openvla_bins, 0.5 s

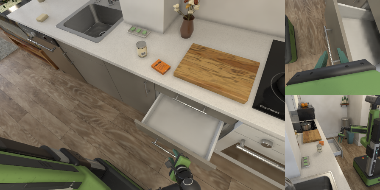R 165 325 762, -3 -6 100, 43 -90 -4, 39. Camera 1544, -11 -51 -85

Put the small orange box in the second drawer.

123 107 93 129 128 128 90
